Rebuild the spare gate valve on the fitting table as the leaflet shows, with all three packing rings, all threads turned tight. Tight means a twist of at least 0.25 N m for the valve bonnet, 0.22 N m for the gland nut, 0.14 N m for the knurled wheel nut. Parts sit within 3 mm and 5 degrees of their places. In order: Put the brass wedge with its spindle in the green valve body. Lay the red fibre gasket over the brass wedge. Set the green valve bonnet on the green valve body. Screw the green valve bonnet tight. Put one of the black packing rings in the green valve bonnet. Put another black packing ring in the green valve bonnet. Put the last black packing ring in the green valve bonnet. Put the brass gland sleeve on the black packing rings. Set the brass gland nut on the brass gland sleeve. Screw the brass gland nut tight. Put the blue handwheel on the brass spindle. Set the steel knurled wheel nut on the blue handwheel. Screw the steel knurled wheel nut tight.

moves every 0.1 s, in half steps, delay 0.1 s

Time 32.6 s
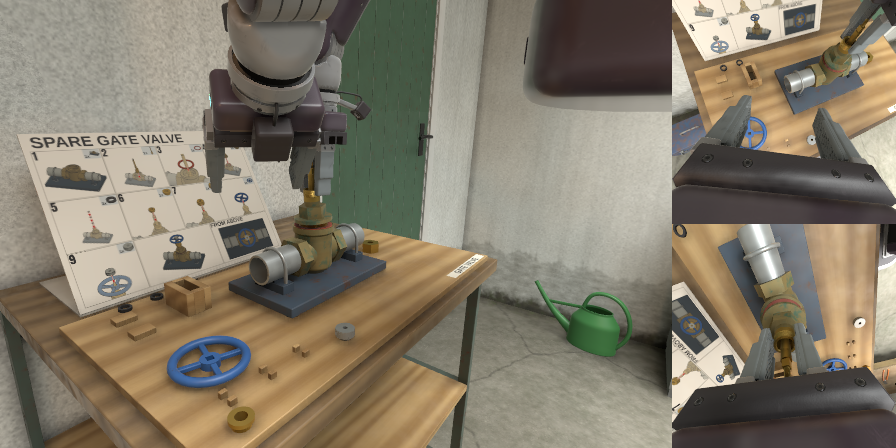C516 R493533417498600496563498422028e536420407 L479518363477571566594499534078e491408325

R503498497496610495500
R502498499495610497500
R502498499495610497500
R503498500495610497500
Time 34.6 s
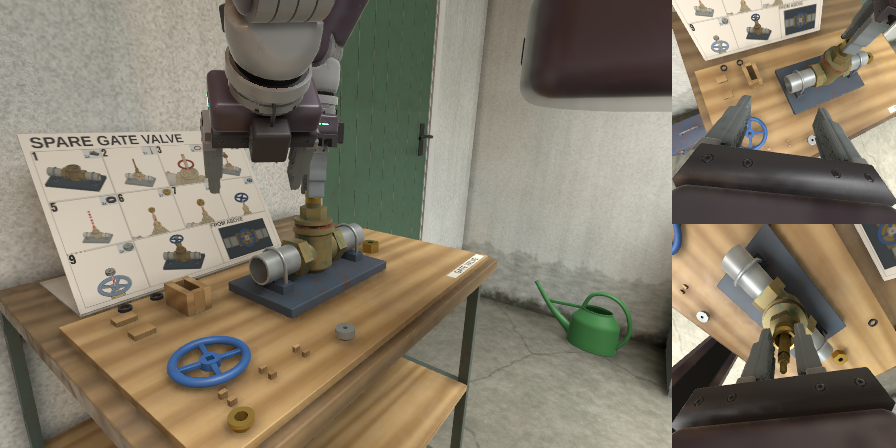C516 R492533416497600497467502594027e535420407 L478519363477571566594499534078e491408325

hold
hold
hold
R502500499500492500500
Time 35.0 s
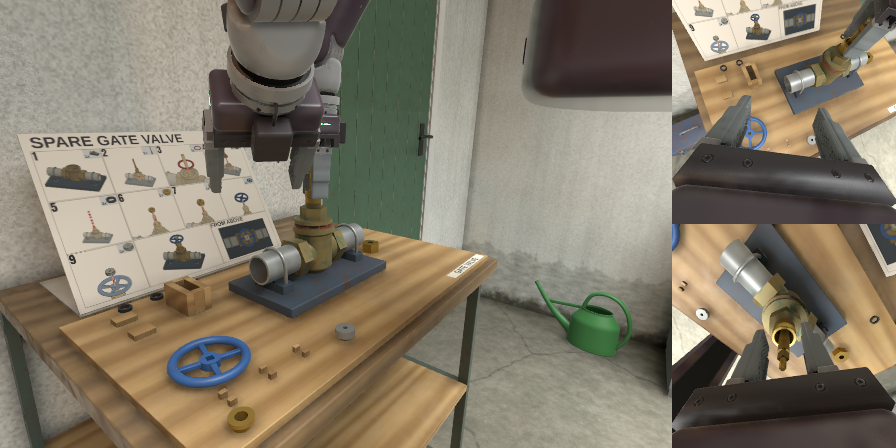C516 R493533417499600496467503594042e535421407 L479518363477571566594499534078e491408325

R502500499501456502500
R503498500501416504500
R503496500501396504500
R504498502503392503500
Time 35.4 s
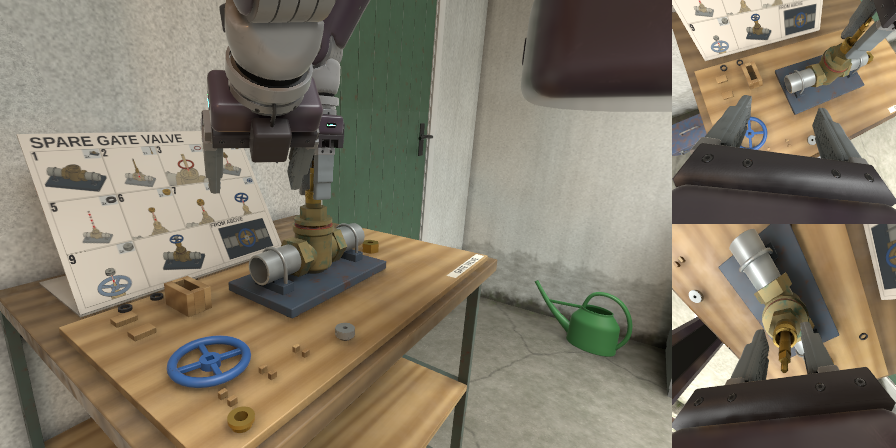C516 R493534416499600496440502580042e535421407 L478519363477571566594499534078e491408325

R503498500504392505500
R503498500504394505500
R503498500503394503500
R503498500503392503500
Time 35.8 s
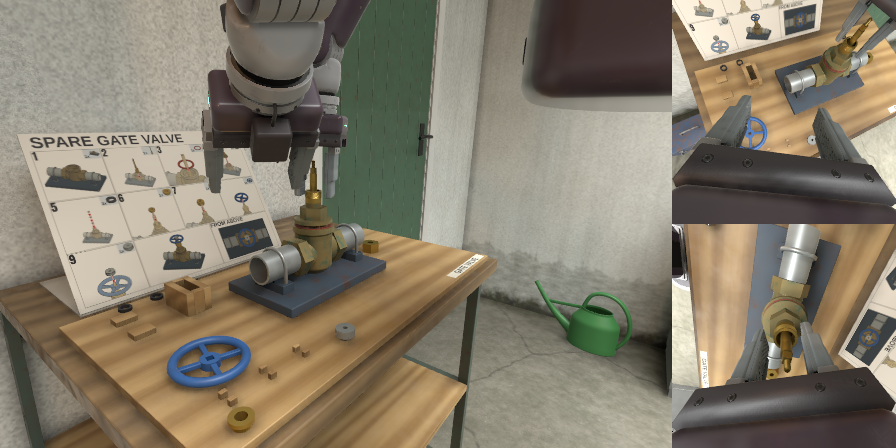C516 R493534417498600496401499514042e535421407 L479518363477571566594499534078e491408325

R503498500501392504500
R503498500501394504500
R503498500503394503500
R503498500504392505500
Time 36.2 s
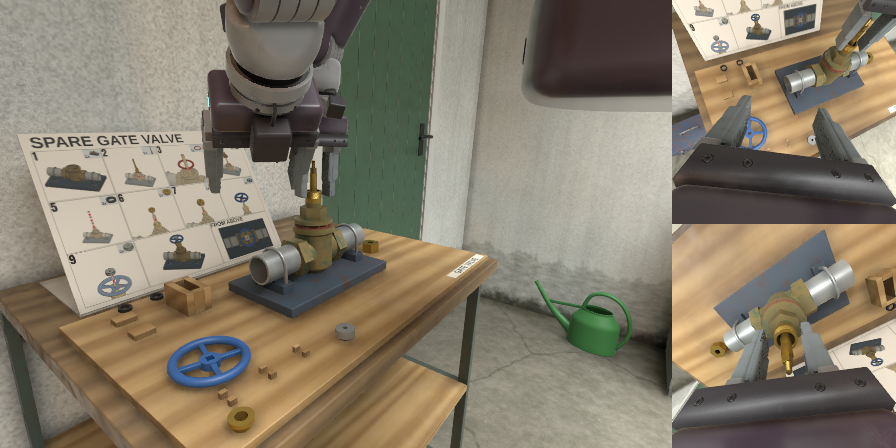C516 R493534417499600496420496440042e536421407 L479518363477571566594499534078e491408325

R503498500504392505500
R503498500503392503500
R503498500503394503500
R503498500504394505500
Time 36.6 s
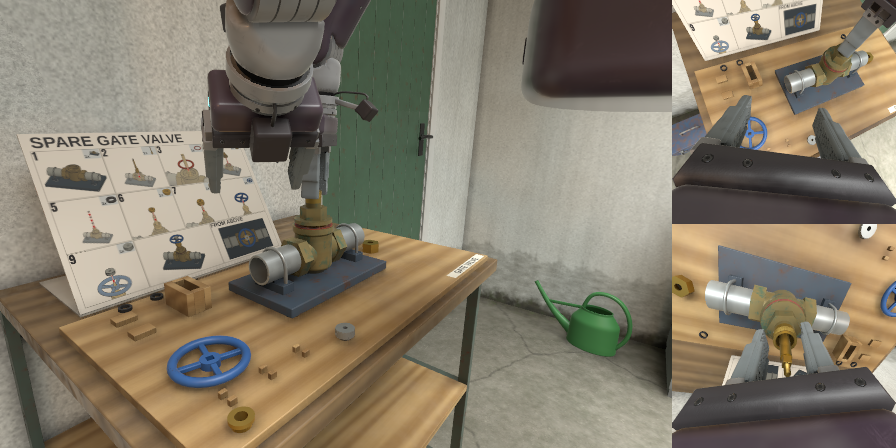C516 R493534417499600496487496401042e536421407 L479518363477571566594499534078e491408325

R503496500502392506500
R504498499503392503500
R503498500503394503500
R503498500503394503500
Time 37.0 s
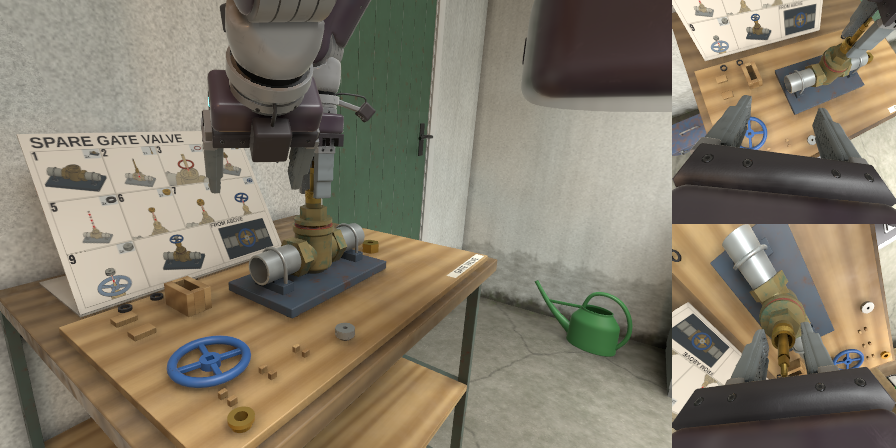C516 R493533417499600496561498420042e536421407 L479518363477571566594499534078e491408325

R503498500504392505500
R503498500502392506500
R503498500501394504500
R503498500503394503500
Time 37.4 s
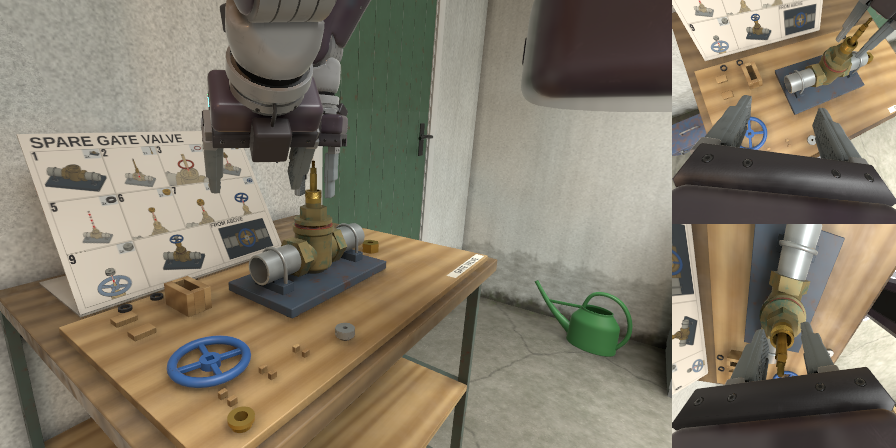C516 R493533416499600496599501487042e536421407 L478518363477571566594499534078e491408325

R503498500504392505500
R503498500504400505500e496496501 Le502500499
R503498500503436503500
hold
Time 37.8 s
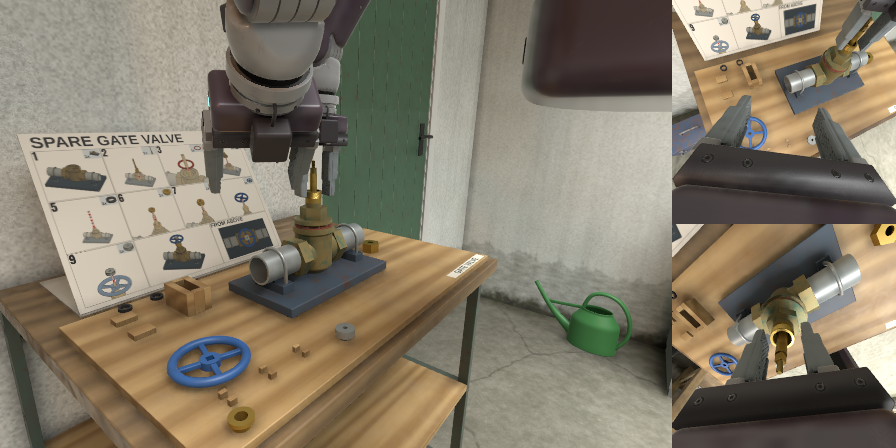C516 R493533417499600496581503559042e536421407 L479518363477571566594499534078e491408325

hold
R503498500498500501474
hold
hold
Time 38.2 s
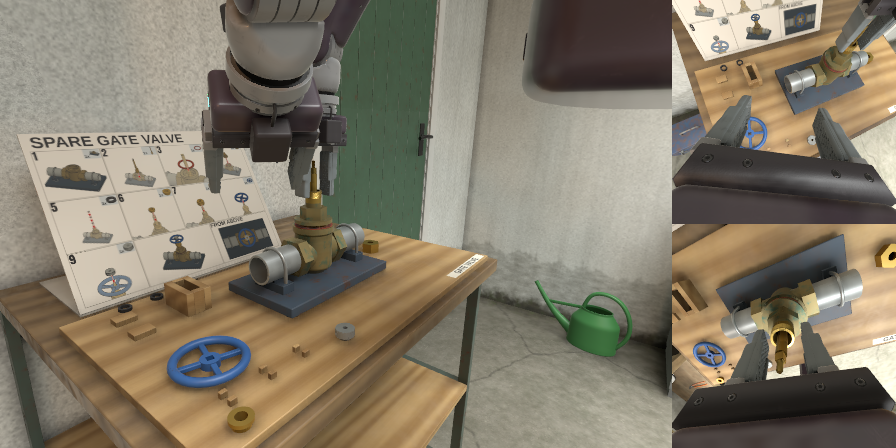C516 R493533416499600496574504567042e536421407 L478518363477571566594499534078e491408325

hold
R504498502500508500500
R504498502499546498500
R504498502497588497500
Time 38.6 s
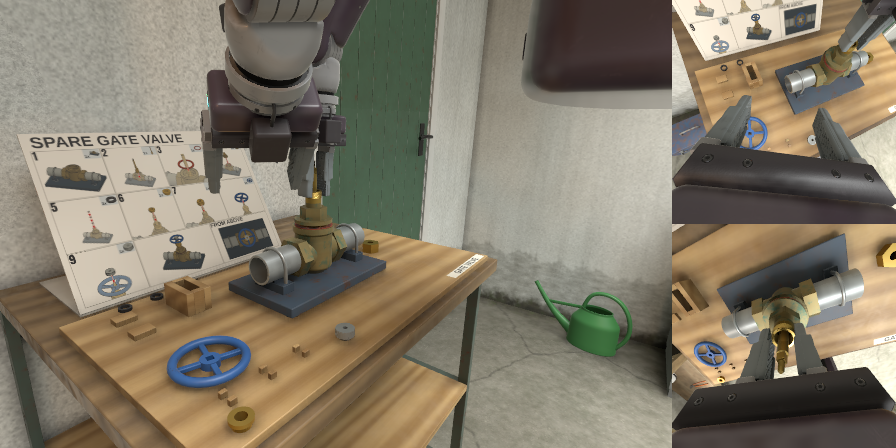C516 R493533416499600496575504566028e536421407 L478518363477571566594499534078e491408325

R505498503497608497500
R507498502497612497500
R507498502497612497500
R507498502496614495500
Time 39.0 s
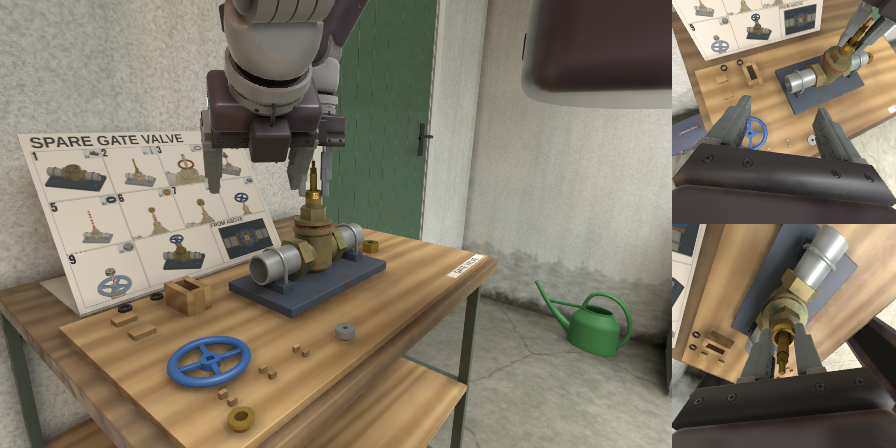C516 R492533416498600496600502502027e536421407 L478519363477571566594499534078e491408325

R507498502496614495500
R508500501496612495500
R508500501498612494500
R508500501496614493500
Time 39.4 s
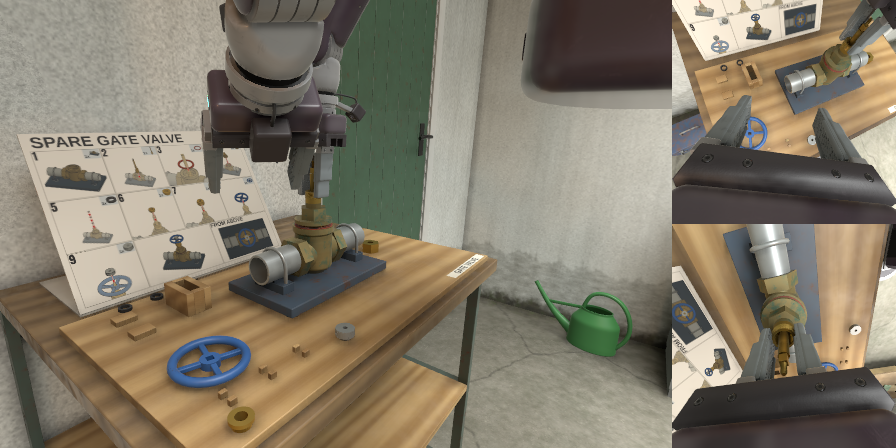C516 R492533416498600496570499429027e536421407 L478518363477571566594499534078e491408325

R508500501495614494500
R508500501493612495500
R508500501493612495500
R508498501493614495500
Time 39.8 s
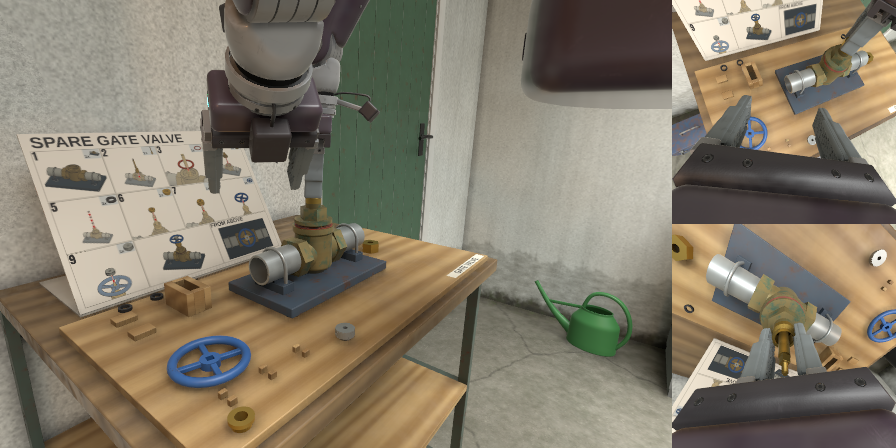C516 R492533417498600498496498400027e535421406 L478519363477571566594499534078e491408325

R507498499493614495500
R507498499493612495500
R507498499495612497500
R507498499495614497500
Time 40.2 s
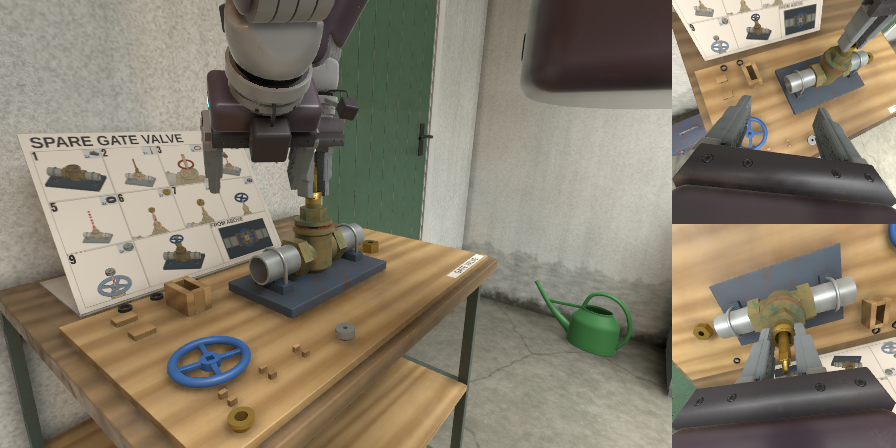C516 R492533417499600497425497434027e535421407 L478519363477571566594499534078e491408325

R507498499495614497500
R507498499496612495500
R507498499497612497500
R507498499497614497500
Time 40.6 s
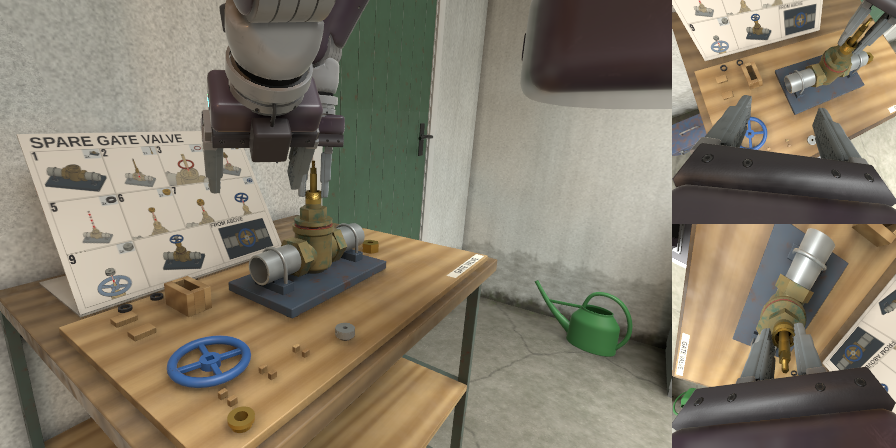C516 R492534417499600496401499510027e535421407 L478519363477571566594499534078e491408325

R507500499496614495500
R507500499496612495500
R507500499496612495500
R507500499495606494500
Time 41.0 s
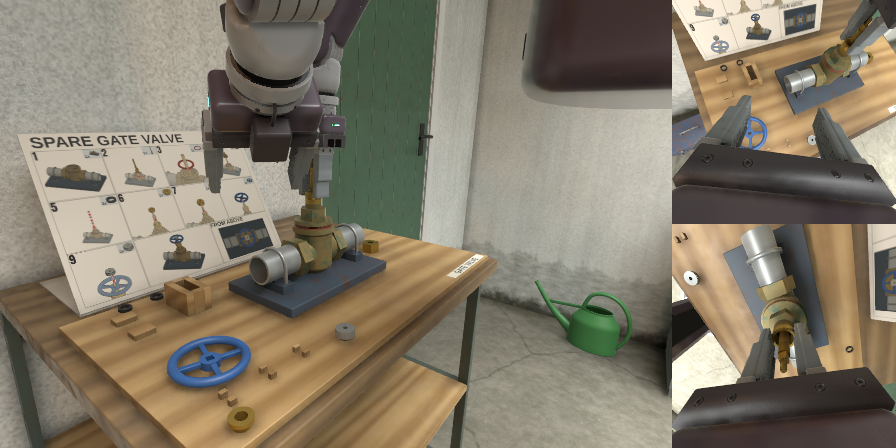C516 R492534417498600497439501579027e535421407 L479518363477571566594499534078e491408325

R507498499496568495500
hold
R507498499496506498500
hold
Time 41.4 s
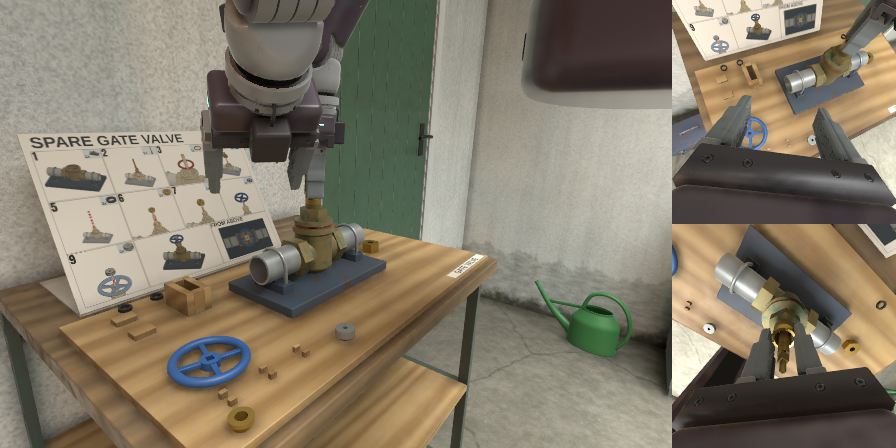C516 R492534417498600497484502599027e535421407 L478519363477571566594499534078e491408325

hold
R507498499499500498515
hold
hold
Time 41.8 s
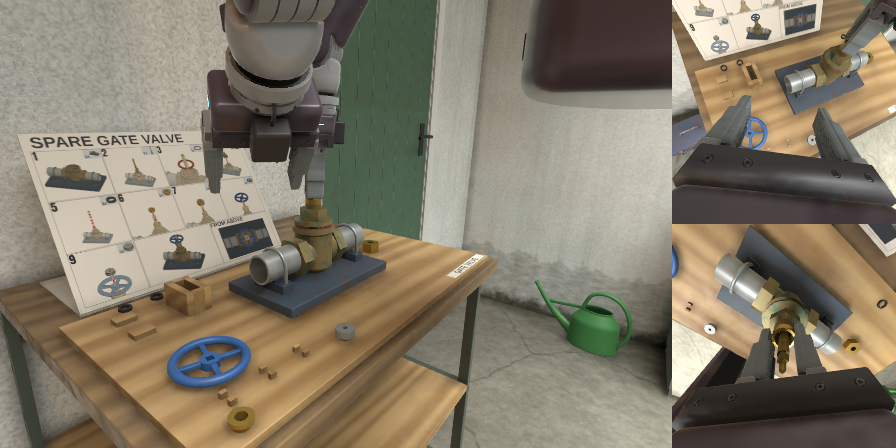C516 R493534417498600497485503599035e535421407 L478518363477571566594499534078e491408325

hold
R501500502500494500500
R501500502501458502500
R503498500500418503500
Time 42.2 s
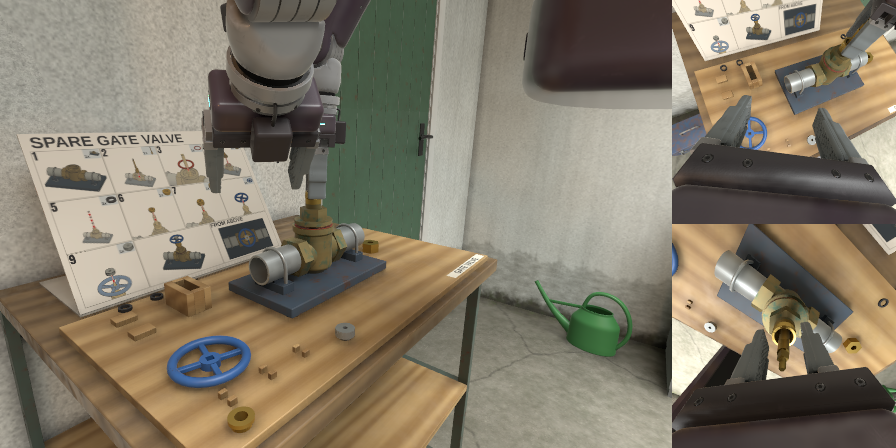C516 R493534417499600497484503599042e535421407 L479518363477571566594499534078e491408325

R502498499501396504500
R503498500504392505500
R503498500504392505500
R503498500503394503500
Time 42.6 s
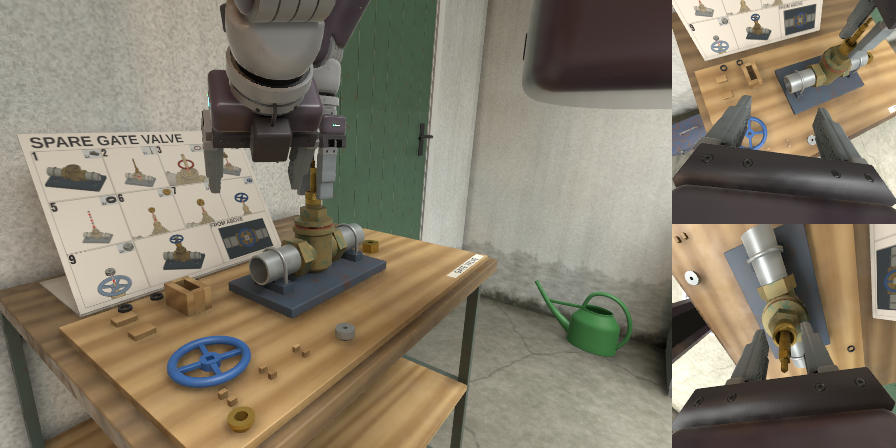C516 R493534417498600496425501566042e535421407 L479518363477571566594499534078e491408324

R503498500503394503500
R503498500503392503500
R503498500501392504500
R503498500501392504500
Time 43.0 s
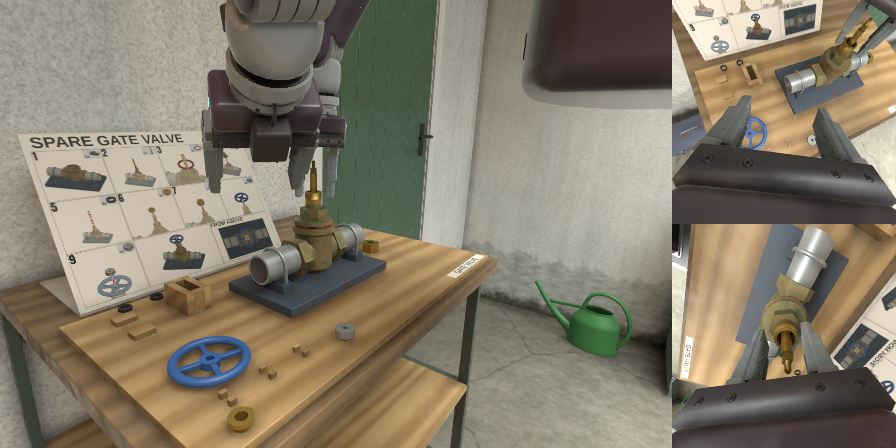C516 R493534417499600496400499494042e535421407 L478518363477571566594499534078e491408324

R503498500504394505500
R503498500504394505500
R503498500503392503500
R503498500503392503500
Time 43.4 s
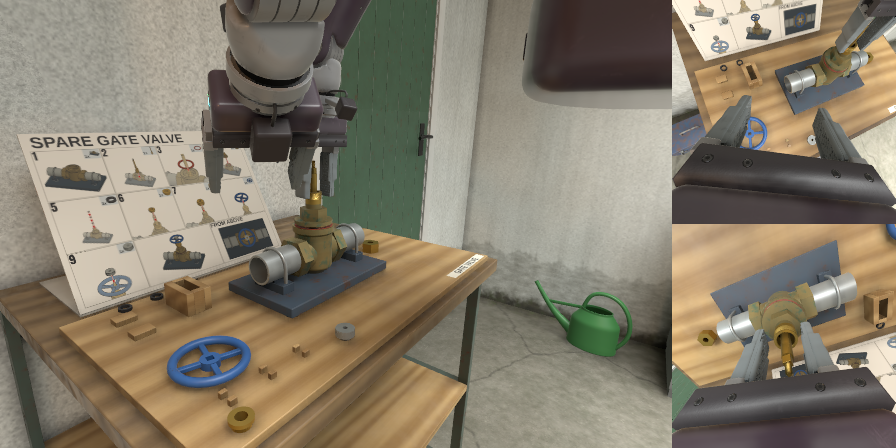C516 R493534417498600496433496425042e536421407 L479518363477571566594499534078e491408324

R503498500503394503500
R503498500504394505500
R503498500504392505500
R504498499503392503500
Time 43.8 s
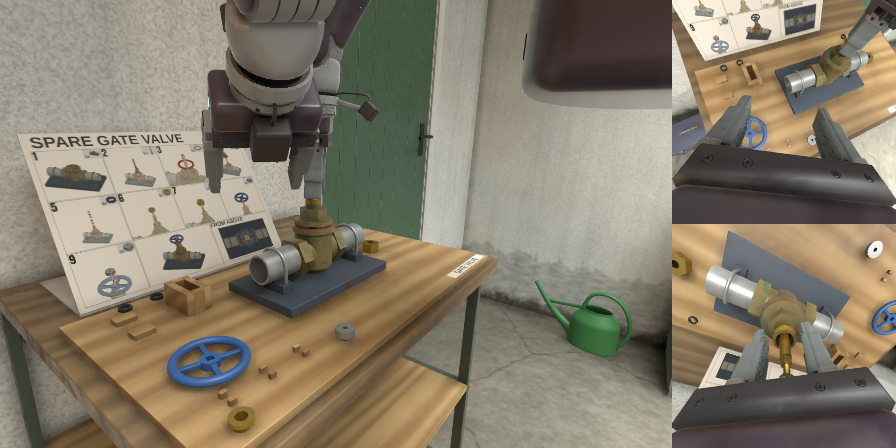C516 R493534417499600496506496400042e536421407 L478518363477571566594499534078e491408325

R504498499503394503500
R503500500501394504500
R501498502501392504500
R503498500504392505500
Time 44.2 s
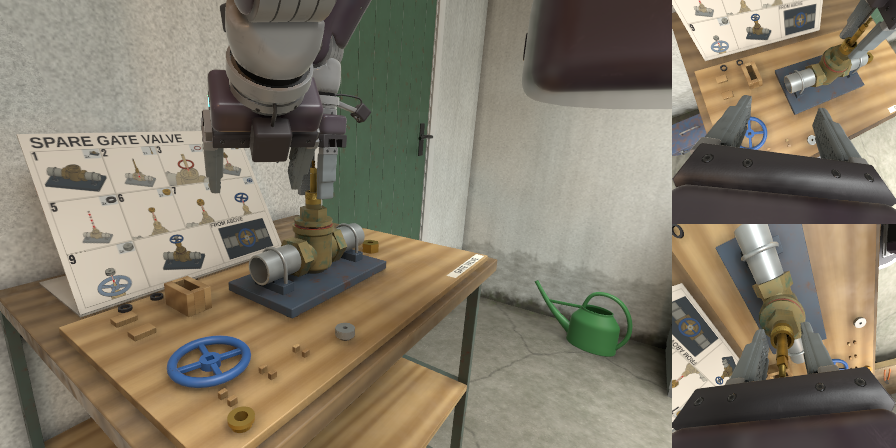C516 R493534416499600496575498433042e536422407 L479518363477571566594499534078e491408324

R503498500504394505500
R503498500504394505500
R503498500503392503500
R503498500503392503500
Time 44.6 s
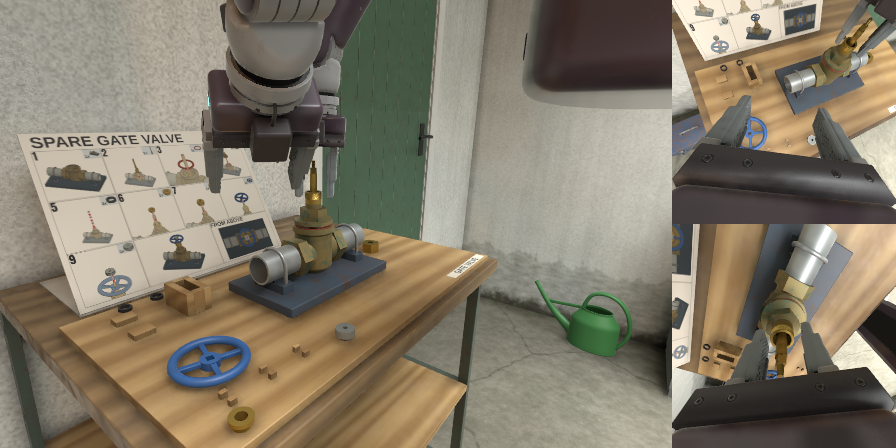C516 R493534417499600496600502505042e536422407 L479518363477571566594499534078e491408324

R503498500501394504500
R503498500502400506500
R503498500503436503500
R503498500501476502500
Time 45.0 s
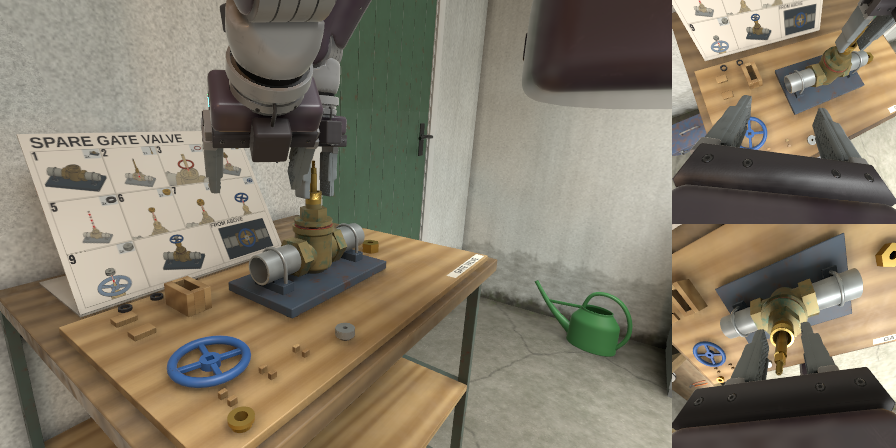C516 R493534417499600496568504573042e536422407 L478518363477571566594499534078e491408324

hold
R503498500500500500474
hold
hold
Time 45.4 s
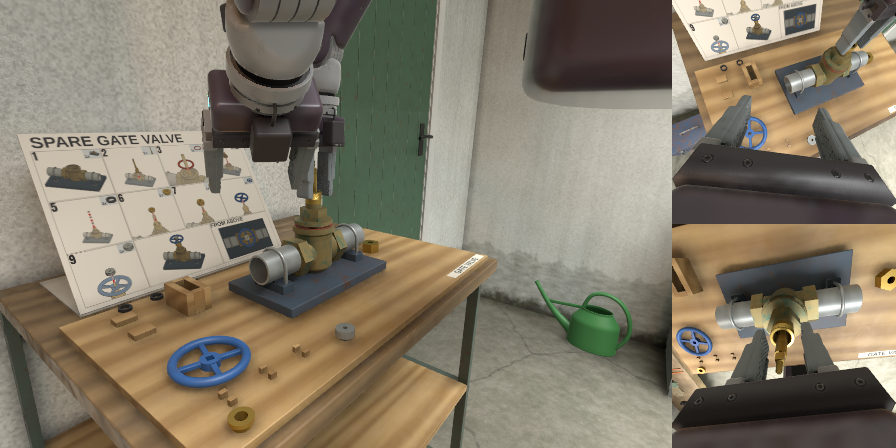C516 R493534417499600496559504580037e536422407 L479518363477571566594499534078e491408324

hold
R504498502498508501500
R504498502497544500500
R504498502497584497500
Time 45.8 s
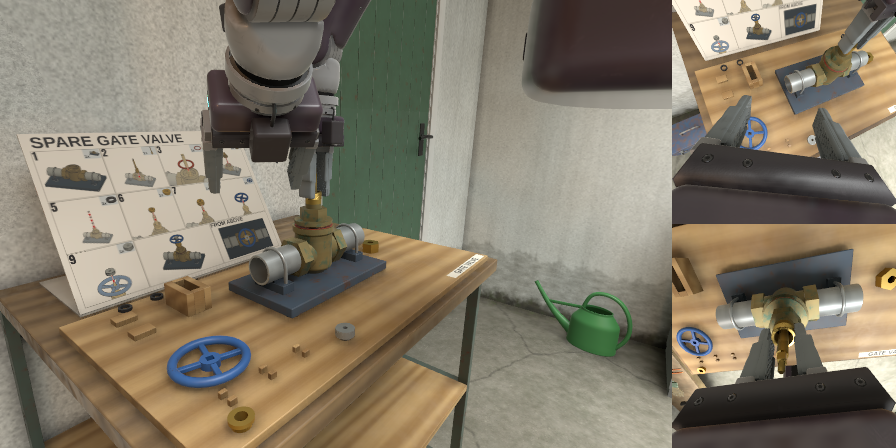C516 R493534416499600496561504579028e536422406 L478518363477571566594499534078e491408325

R504498502497604497500
R505498503497608497500
R505498503497610497500
R505498503496610495500
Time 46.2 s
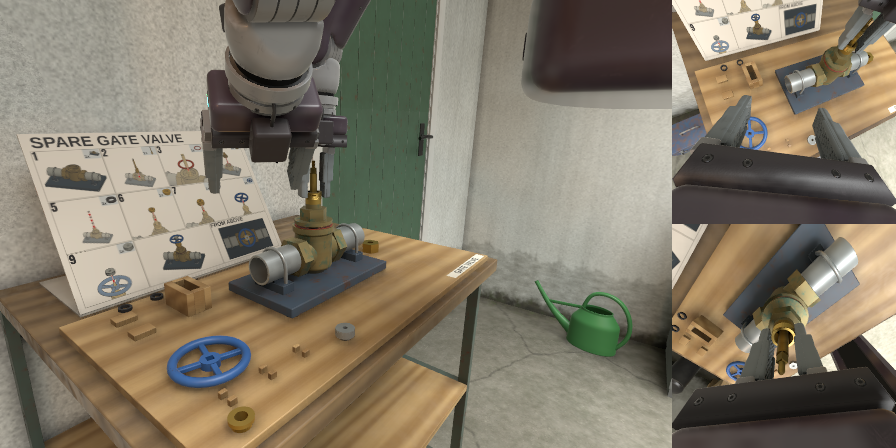C516 R493534416498600496597502524028e536422406 L478519363477571566594499534078e491408325

R507498505496608495500
R508498503498608494500
R508500503498610494500
R510500502498610494500
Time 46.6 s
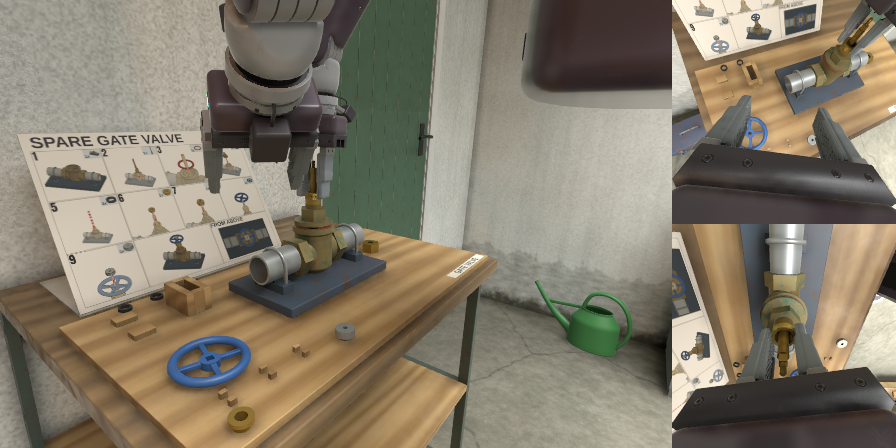C516 R492534416498600496586500448028e536422407 L478519363477571566594499534078e491408325

R510500502498608494500
R510500502495608494500
R511498501495608494500
R510498499495608494500
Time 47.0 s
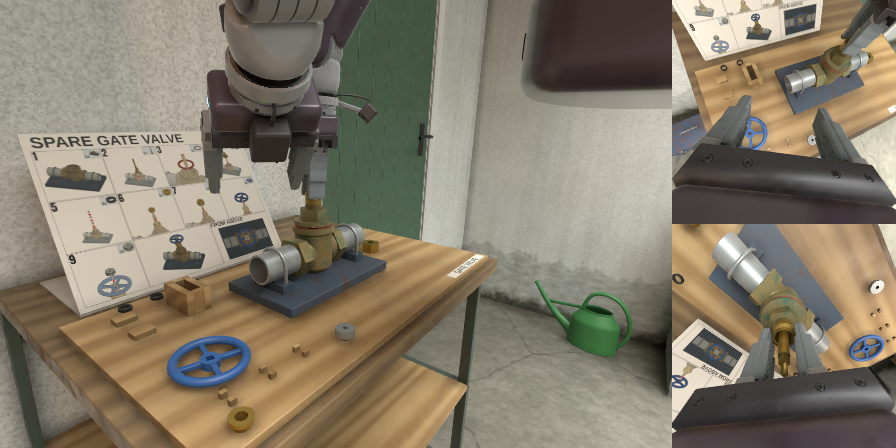C516 R492534417497600497524498403028e536422406 L478519363477571566594499534078e491408325

R510498499493608492500
R510498499493610495500
R509498498495610497500
R507498499495610497500
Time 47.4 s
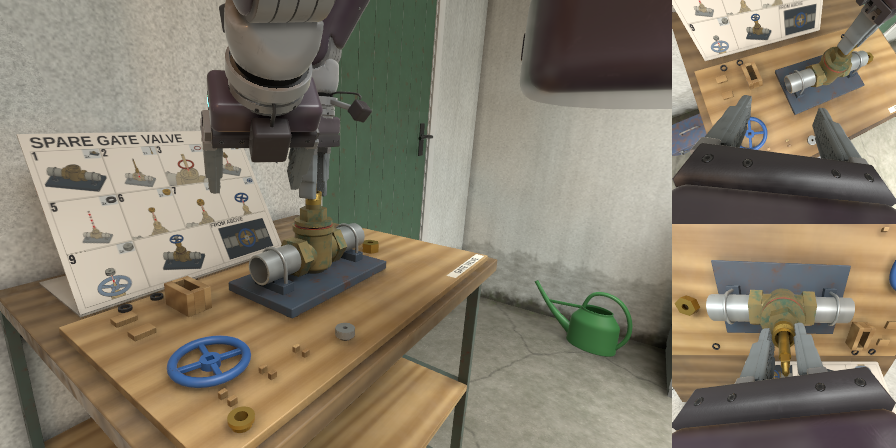C516 R492534417498600498448497414028e536422406 L478519363477571566594499534078e491408325

R507498499493608498500
R507498499493608498500
R507498499495608497500
R507498499496610495500
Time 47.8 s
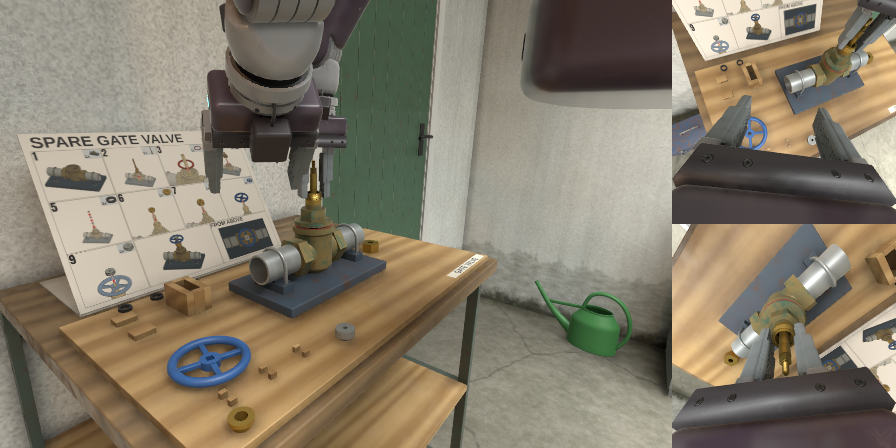C516 R492534417499600497403498476028e536422407 L478519363477571566594499534078e491408325

R507498499497610497500
R507498499497608497500
R507498499496608495500
R507498499496608495500
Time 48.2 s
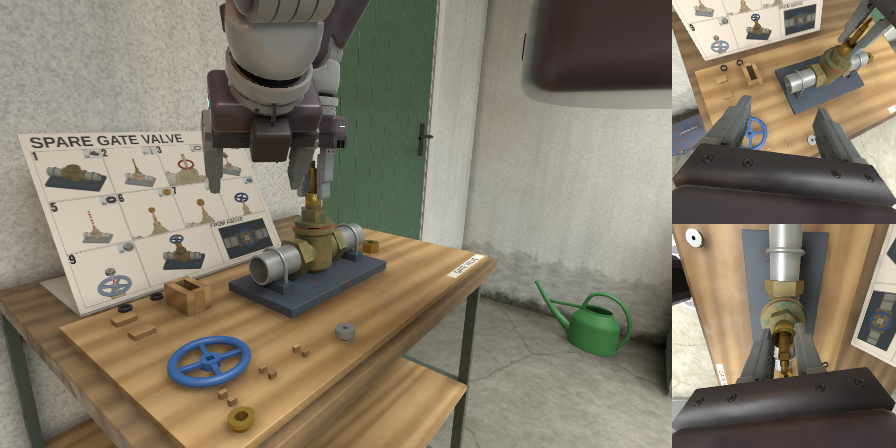C516 R492534417498600497414500552028e536422407 L478519363477571566594499534078e491408325

R507498499496610495500
R507498499496602495500
R507498499496566495500
hold
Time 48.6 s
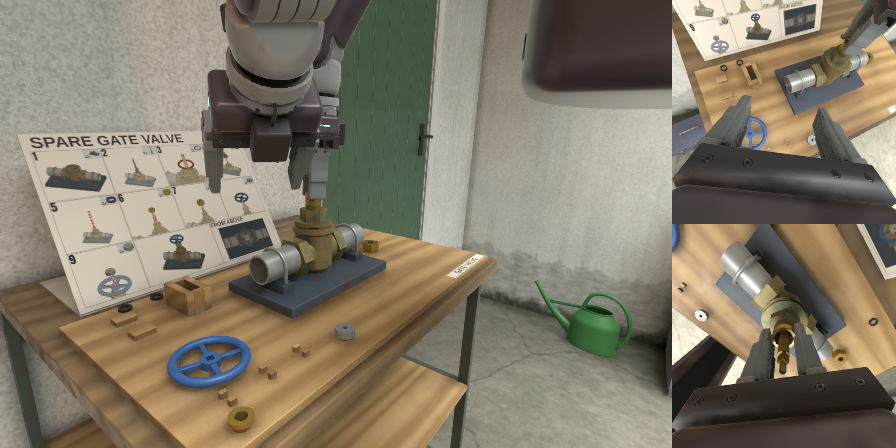C516 R493534417498600497474502597027e536421407 L479518363477571566594499534078e491408324

hold
hold
R506498500499502498515
hold
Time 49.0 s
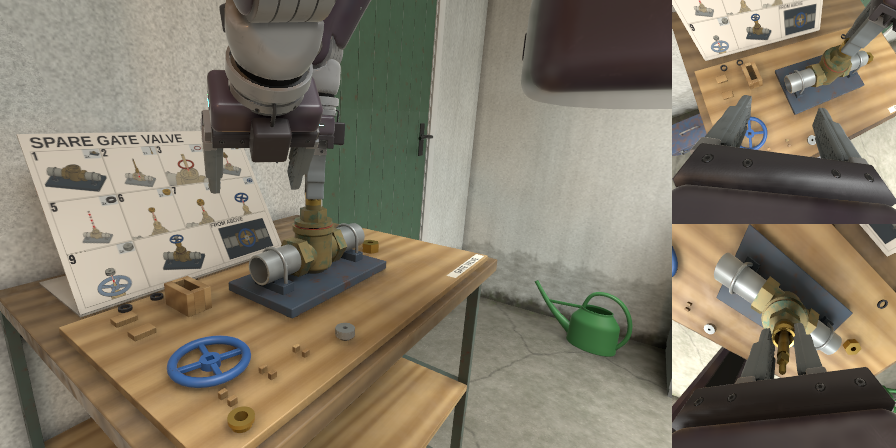C516 R493534417498600497485503599027e536421406 L478519363477571566594499534078e491408325

R506498500497500500500
hold
R503500500500476500500
R502500499501436502500
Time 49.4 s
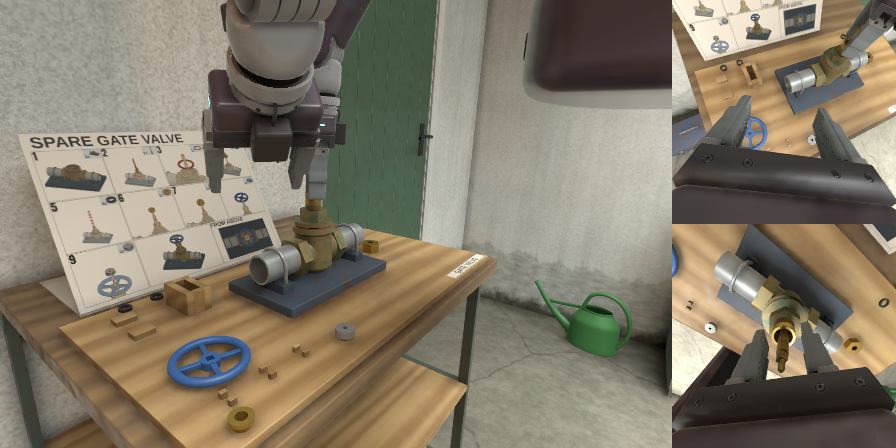C516 R493534417498600496484504599042e536422407 L479518363477571566594499534078e491408325

R502498499503404503500
R503498500504394505500
R503498500504392505500
R504498499503392503500
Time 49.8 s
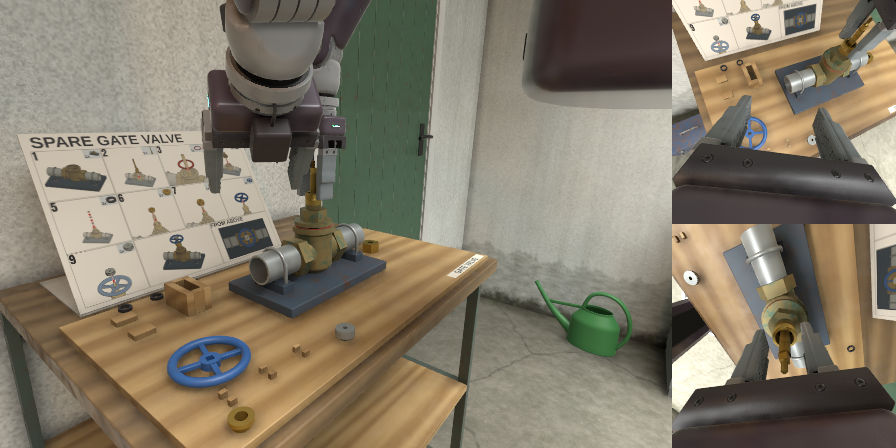C516 R493534417499600497425501566042e536422407 L479518363477571566594499534078e491408325

R503498500501394504500
R503498500501394504500
R503498500503392503500
R503498500503392503500
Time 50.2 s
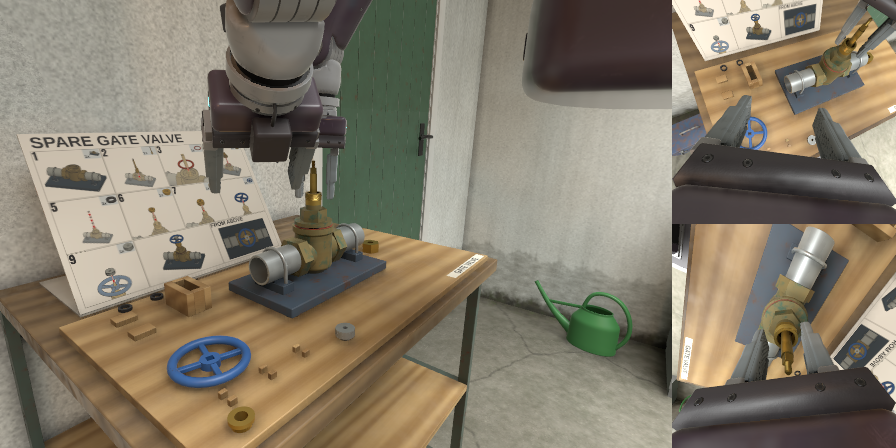C516 R493534417498600496400498494042e536422407 L479518363477571566594499534078e491408325

R503498500503394503500
R503498500504394505500
R503498500502392506500
R503498500503392503500
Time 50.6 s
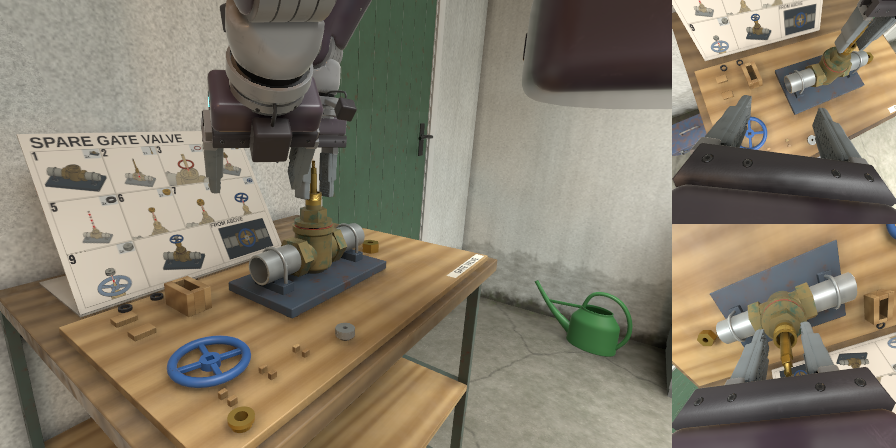C516 R493534416498600496433496425042e536422407 L479518363477571566594499534078e491408324

R503498500503394503500
R503498500503394503500
R503498500504392505500
R503498500502392506500
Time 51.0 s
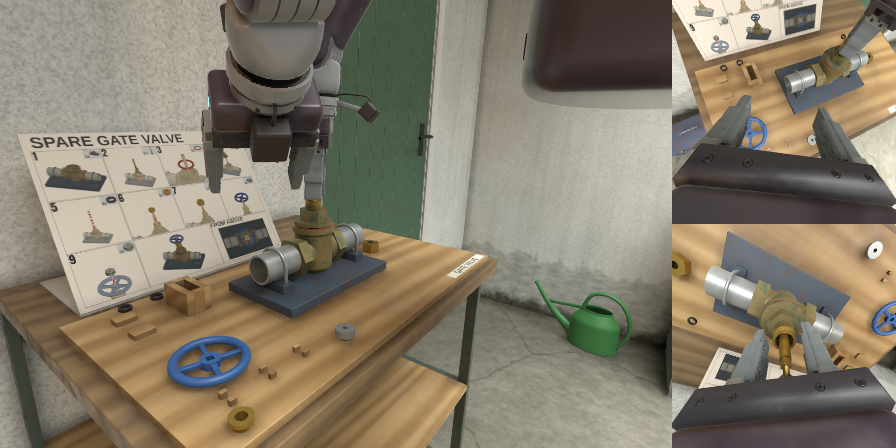C516 R493534417499600496506496400042e536422407 L479518363477571566594499534078e491408325

R503498500501392504500
R503498500503394503500
R503498500504394505500
R503498500504392505500
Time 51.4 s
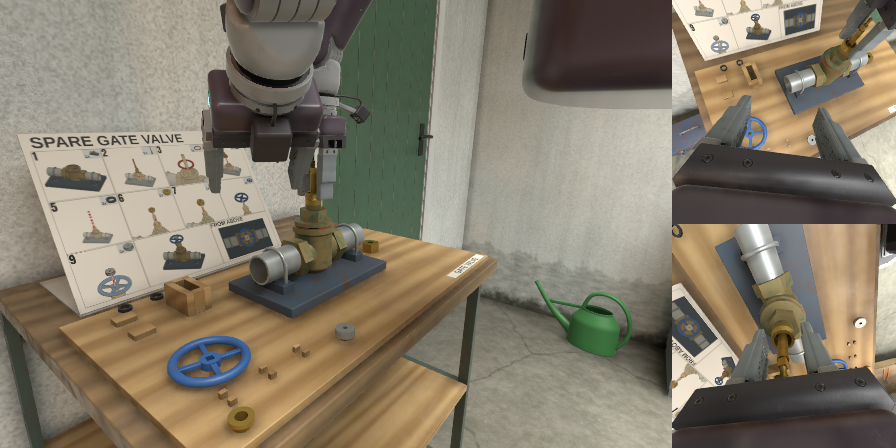C516 R493534416499600496575498433042e536422407 L479518363477571566594499534078e491408324

R503498500504392505500
R503498500503394503500
R503498500503394503500
R503500500502392506500
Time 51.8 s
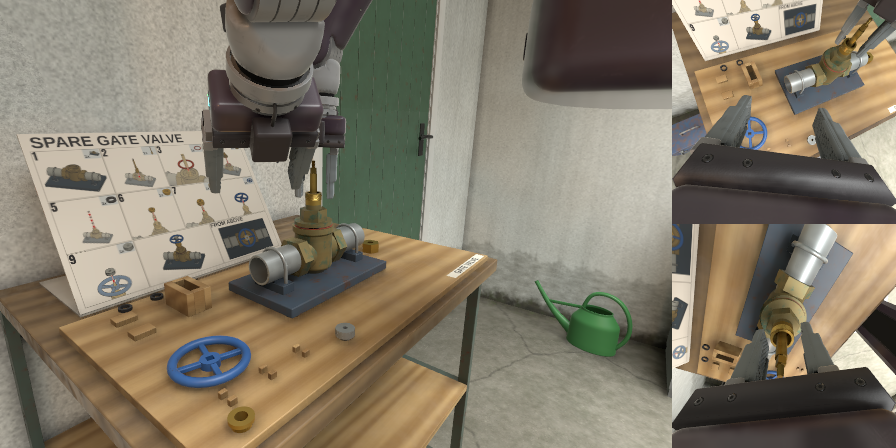C516 R493534417499600496600501506042e536422406 L479518363477571566594499534078e491408324

R503498500502392506500
R503498500504394505500
R503498500503416503500
R503498500501458502500
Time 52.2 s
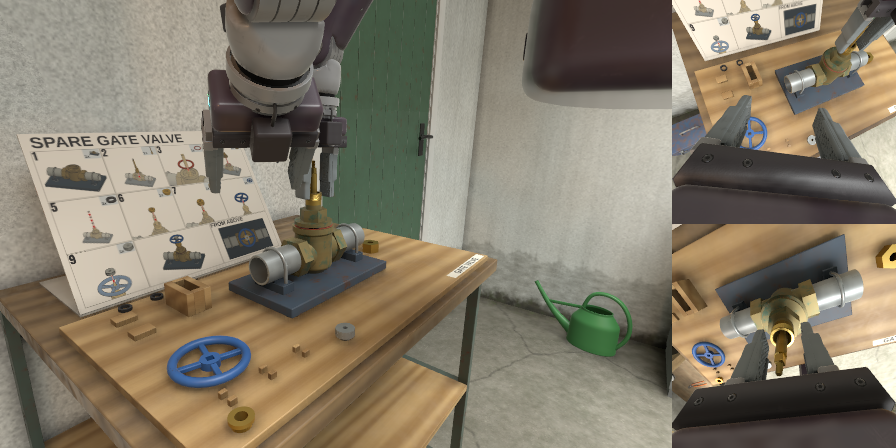C516 R493534417499600496568504573042e537422406 L479518363477571566594499534078e491408324

hold
hold
R503498500500500500474
hold
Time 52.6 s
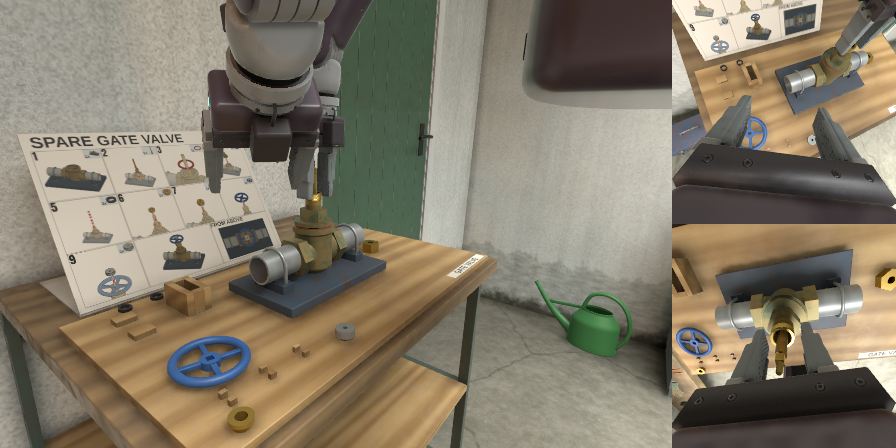C516 R493534417499600496560504580042e537423406 L479518363477571566594499534078e491408325

hold
hold
R504498502497526500500
R504500502496570498500
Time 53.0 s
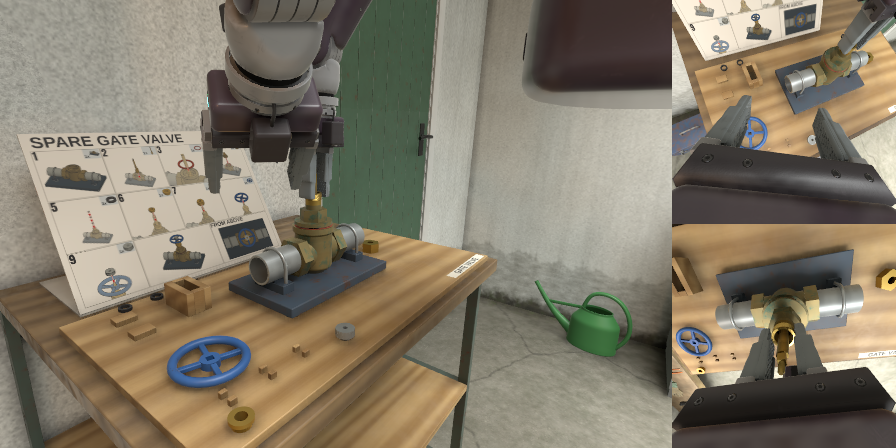C516 R493534416499600497561503579028e537423406 L478518363477571566594499534078e491408325

R504500502497602497500
R504500502497612497500
R505500503497614497500
R505500503496614495500
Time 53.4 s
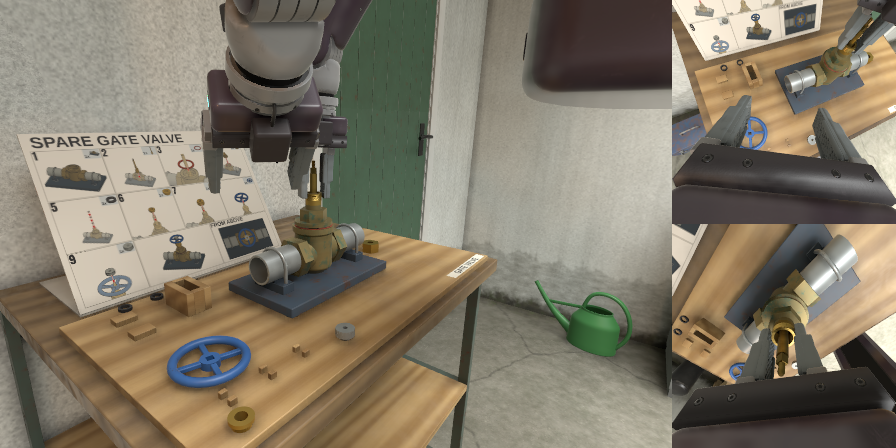C516 R493534416498600496598503520028e537423406 L478518363477571566594499534078e491408325

R505500503498614494500
R508500503498616494500
R508500503498616494500
R510500502496614495500
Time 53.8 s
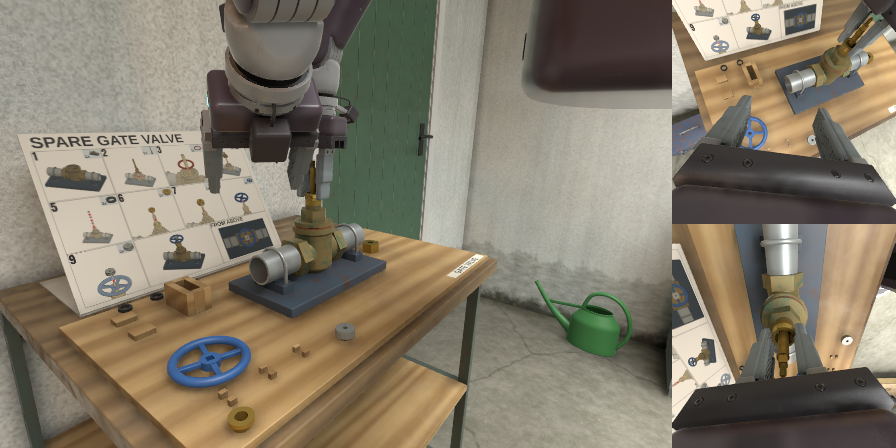C516 R492534416498600496581500441028e536422406 L478519363477571566594499534078e491408325

R510498502495614494500
R510498502495614494500
R508498501493614492500
R510498499495614494500
